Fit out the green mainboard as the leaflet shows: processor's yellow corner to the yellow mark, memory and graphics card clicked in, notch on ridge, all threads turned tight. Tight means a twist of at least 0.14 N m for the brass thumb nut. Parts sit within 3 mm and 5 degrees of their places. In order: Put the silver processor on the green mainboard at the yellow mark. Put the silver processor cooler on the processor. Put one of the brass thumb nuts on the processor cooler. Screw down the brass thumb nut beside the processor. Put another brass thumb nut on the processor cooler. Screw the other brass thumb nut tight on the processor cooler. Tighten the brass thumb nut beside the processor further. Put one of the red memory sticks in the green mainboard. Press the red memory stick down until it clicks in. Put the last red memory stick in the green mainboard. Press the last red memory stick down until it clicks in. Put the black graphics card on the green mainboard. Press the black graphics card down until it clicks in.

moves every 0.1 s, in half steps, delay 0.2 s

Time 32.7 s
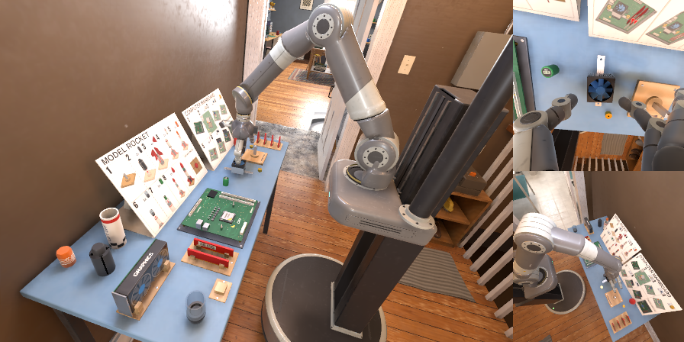C534 R495643496501600503516497599073t500450676i530625657m500547678r470625657e550506449

R498542504
R498528500
R500514498
hold
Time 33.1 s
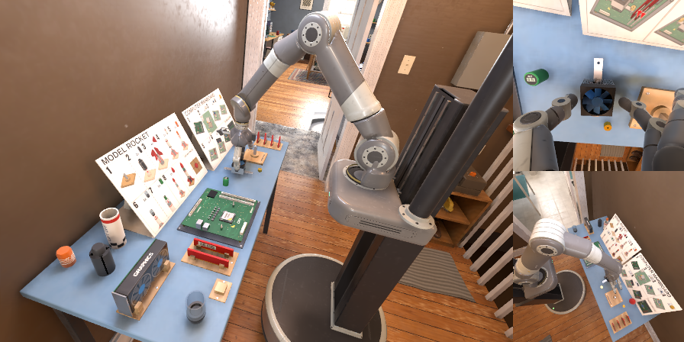C534 R494652498501600503516497599073t500450676i530625657m500547678r470625657e545511453

R500498500500500502500
R500498500
hold
Rt500504500m500496500
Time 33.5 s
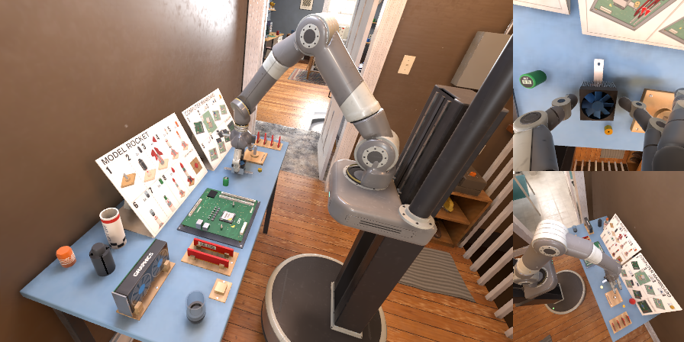C534 R494655498501600503516497599073t500450676i530625657m500547678r470625657e544512453

Rt500505500m500495500
Rt500505500m500495500
Rt500505500m500495500
Rt500505500m500495500
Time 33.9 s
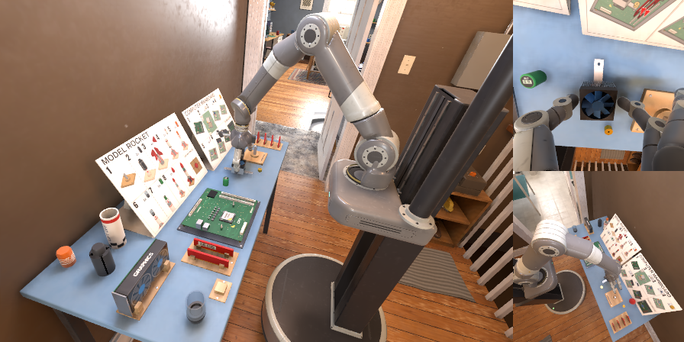C534 R494655498500600503516497599067t500453676i530625657m500543678r470625657e544512453

Rt500505500m500495500
Rt500505500m500495500
Rt500501500m500495500
Rt500501500m500499500
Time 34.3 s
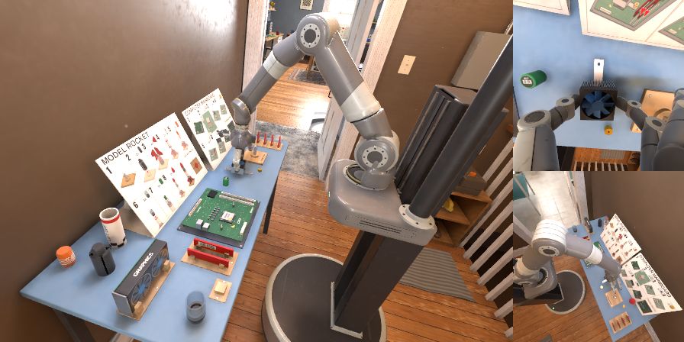C534 R494655498500600503516497599058t500458676i530625657m500539678r470625657e544512453

Rt500507499i500497502m500490498r500497502
Rt500514497i500493506m500480495r500493506
Rt500520495i500493506m500473492r500493506
Ri500492506r500492506
Rt500520495i500492506m500472491r500492506
Rt500519495i500492506r500492506
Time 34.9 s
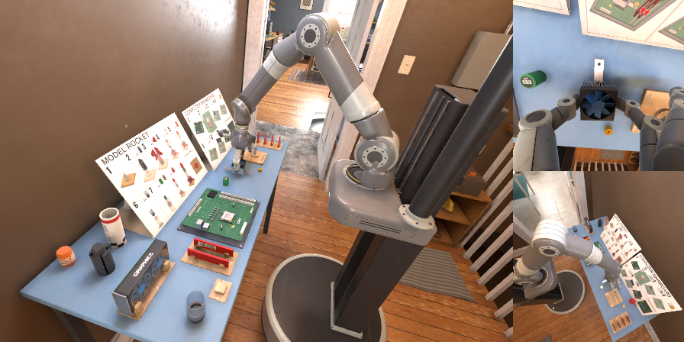C534 R494655498500600503516497599052t500460676i530619661m500536678r470620661e544512453

Ri500492505r500492505
Ri500492505r500492505
R500498500i500492505r500492505
R500488500i500492505r500492505
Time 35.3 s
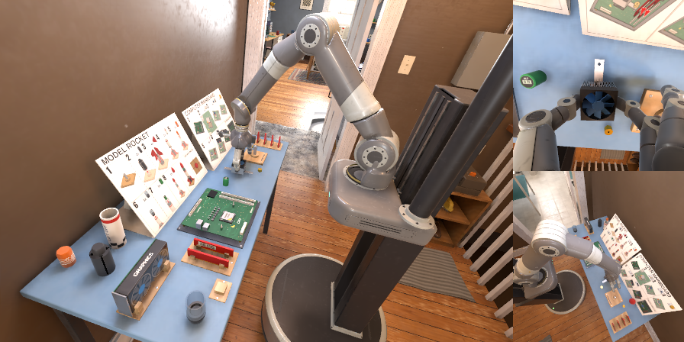C534 R494655498500600503516497599052t500461676i530609669m500536678r470609669e544512453

R500474498500498500500i500492504r500492504
R501452490500492500500
R500434478500486500500
R496426450500470500500i500496501r500496501
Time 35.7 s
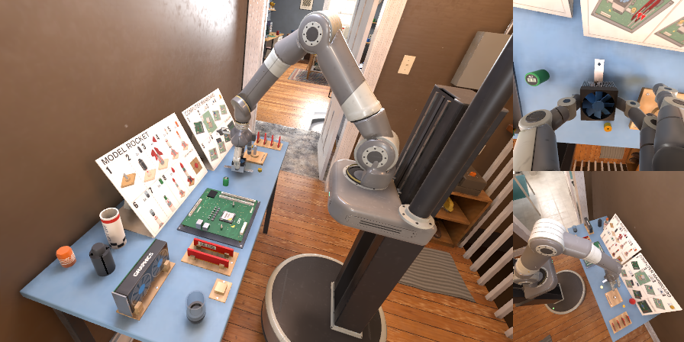C534 R494651497500600503515497599052t500461676i530599675m500536678r470599675e545511452

R495432422500452498500
R493450404500444498500
R492468392500442498500
R494484388500442498500
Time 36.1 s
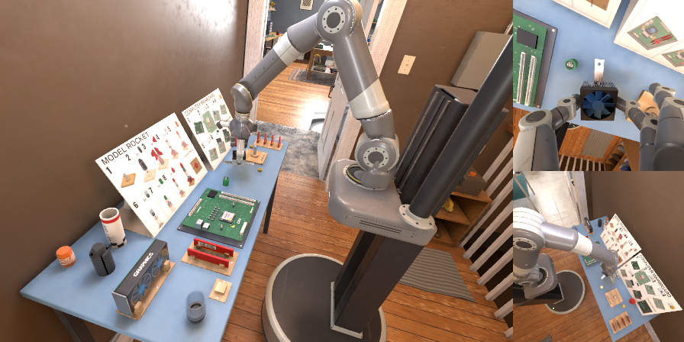C534 R494638487499600503493497600052t500461676i530595676m500536678r470595676e555501445

R494494388498442500500
R494498388498442500500
R494498388500442500500
R493500386500442498500
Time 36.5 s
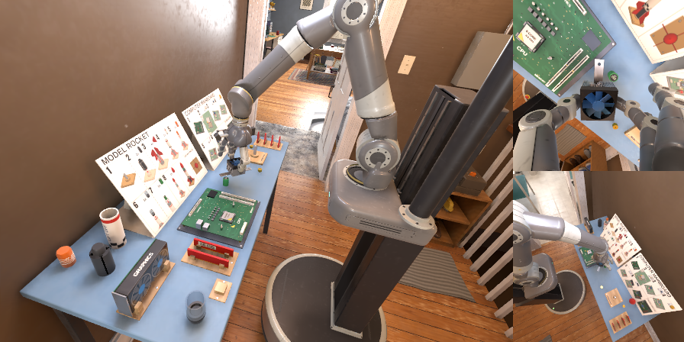C534 R492633463498600503450496586052t500461676i530594676m500536678r470594676e561496436

R491500386498442498500
R492504388498444500500
R494508392498446500500
R495520402498460500500
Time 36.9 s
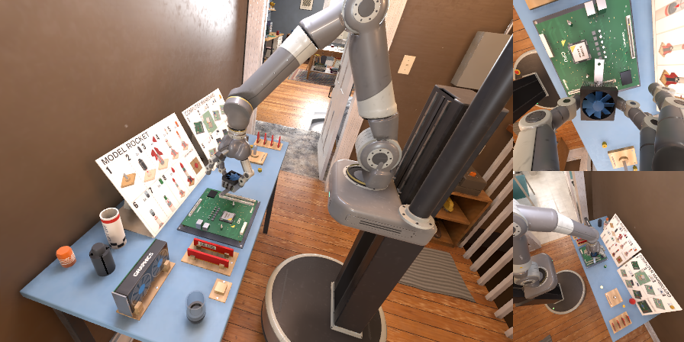C534 R490634435497600502414497551052t500461676i530594676m500536678r470594676e562495430

R495530420500476500500
R497534454500488500500
R498530484
R500518500
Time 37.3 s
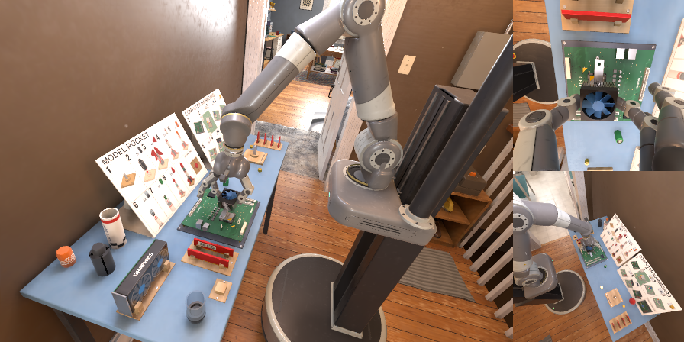C534 R489639415497600501403497526052t500461676i530594676m500536678r470594676e558496425

R500504502498502500500
hold
hold
hold
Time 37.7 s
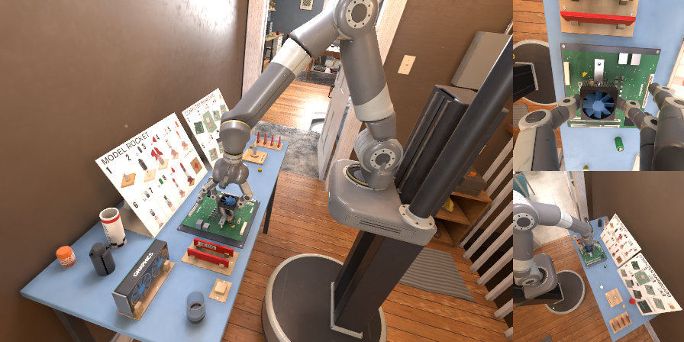C534 R489643414497600501403497525052t500461676i530594676m500536678r470594676e554498425

R502504500
R502508500
R500510502
R500510502
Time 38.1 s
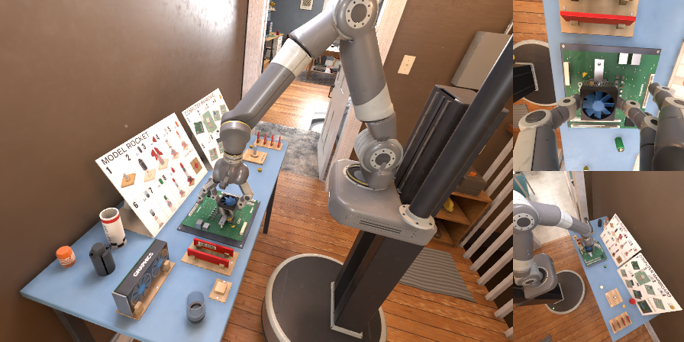C534 R489643414497600500403497526052t500461676i530594676m500536678r470594676e554498425

R500510500
R502510500
R500510500498500502500
R500508500
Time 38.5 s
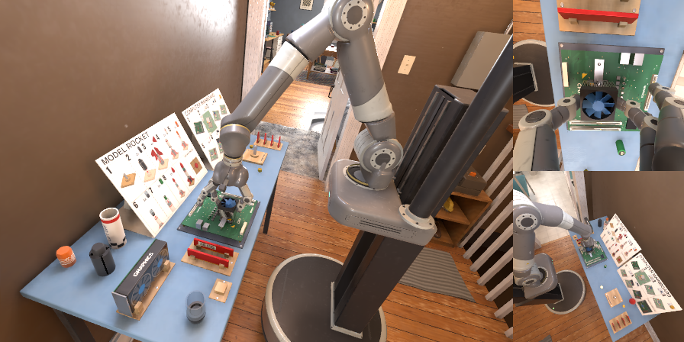C534 R489646414497600500403497526052t500461676i530594676m500536678r470594676e552499425

R502506500500500500500
hold
hold
hold
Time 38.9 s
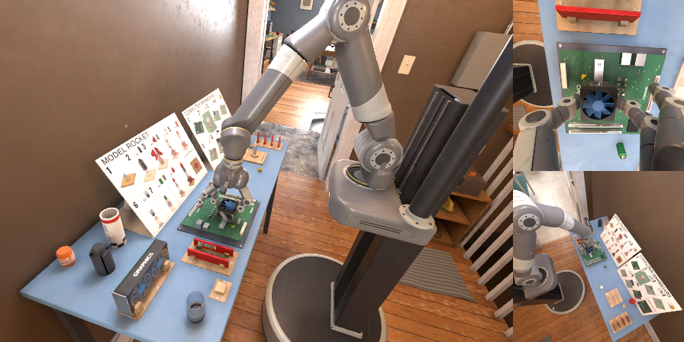C534 R489648414496600500403497526052t500461676i530594676m500536678r470594676e551500425

hold
R500500500t500509499m500485497
Rt500499500m500499500
Rt500498500m500501500
Rt500497500m500503500
Rt500497500m500503500
Rt500493500i500509496m500508500r500509496
Ri500519490r500519490
Rt500496500i500518490r500518490
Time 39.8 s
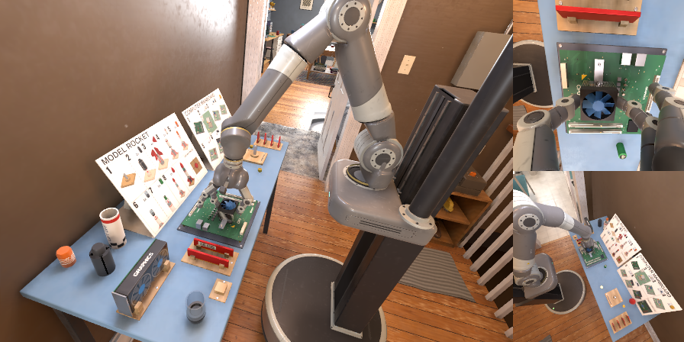C534 R490648414496600500403497526059t500457676i530594676m500539678r470594676e551500425

Ri500516490r500516490
Ri500513491r500513490
Ri500511492r500511492
Ri500507494r500508494
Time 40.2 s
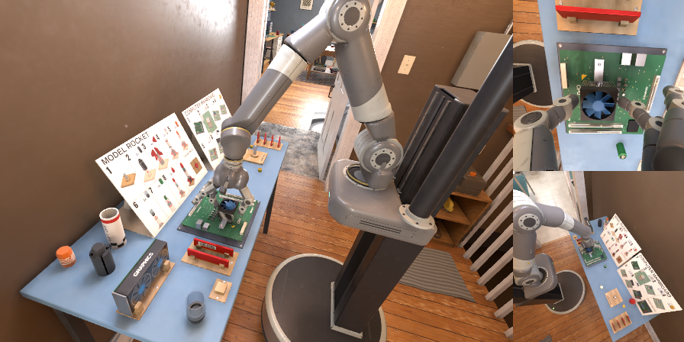C534 R489648414496600500403497526070t500453676i530613666m500545678r470613666e551500425

R500494500i500503497
R500484500r500501499
R500470500500500498500i500504496
R500454502500500496500i500503497
